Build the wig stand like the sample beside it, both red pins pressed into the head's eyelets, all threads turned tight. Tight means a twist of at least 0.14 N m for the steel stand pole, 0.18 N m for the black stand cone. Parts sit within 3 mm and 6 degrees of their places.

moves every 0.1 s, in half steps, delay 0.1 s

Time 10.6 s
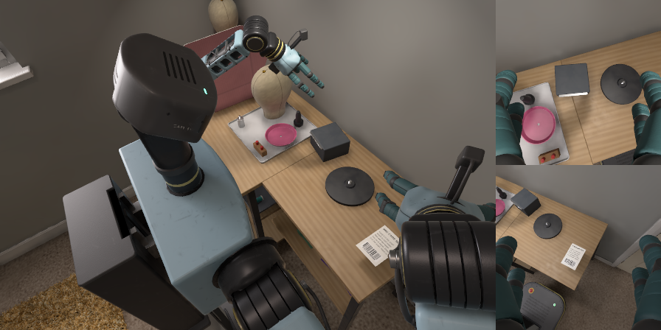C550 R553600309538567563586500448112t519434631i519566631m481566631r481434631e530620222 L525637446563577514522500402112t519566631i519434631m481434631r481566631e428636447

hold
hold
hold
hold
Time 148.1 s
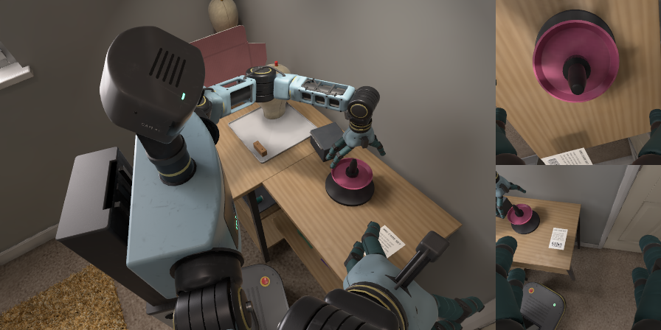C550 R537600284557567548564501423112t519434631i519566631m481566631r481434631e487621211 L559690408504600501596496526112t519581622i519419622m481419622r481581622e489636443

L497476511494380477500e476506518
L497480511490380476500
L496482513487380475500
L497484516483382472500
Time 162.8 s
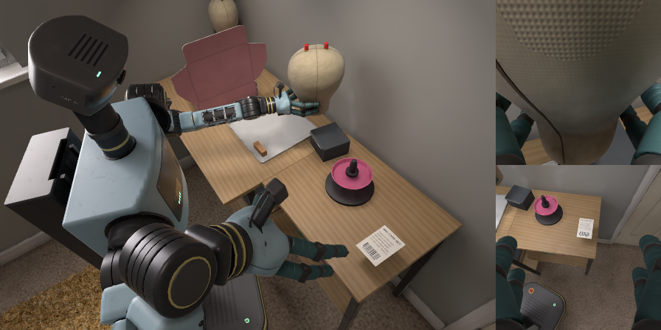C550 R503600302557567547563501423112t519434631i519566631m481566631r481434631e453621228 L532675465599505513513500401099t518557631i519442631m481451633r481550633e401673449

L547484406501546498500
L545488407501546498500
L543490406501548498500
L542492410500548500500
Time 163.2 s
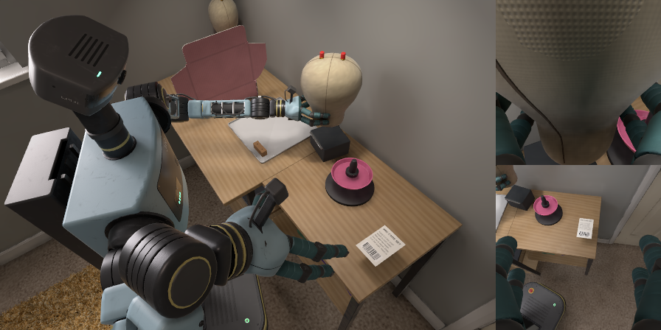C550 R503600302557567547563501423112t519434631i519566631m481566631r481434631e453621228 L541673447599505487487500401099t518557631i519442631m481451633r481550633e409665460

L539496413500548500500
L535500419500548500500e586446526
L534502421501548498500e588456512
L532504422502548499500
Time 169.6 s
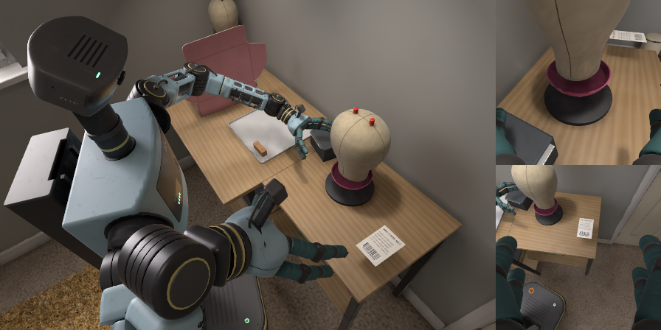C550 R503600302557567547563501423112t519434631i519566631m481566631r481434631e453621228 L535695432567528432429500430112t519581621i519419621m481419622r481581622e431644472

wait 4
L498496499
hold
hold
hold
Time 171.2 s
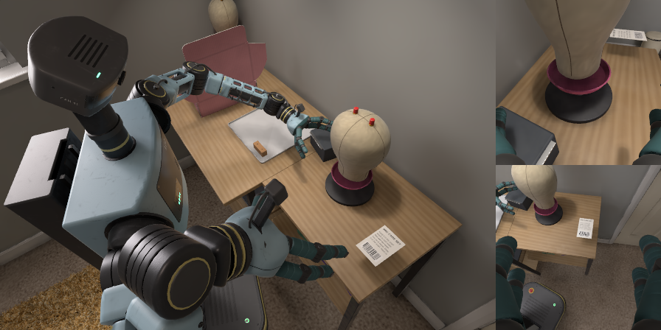C550 R503600302557567547563501423112t519434631i519566631m481566631r481434631e453621228 L535695432567528432429500430112t519581621i519419621m481419622r481581622e430643472

done
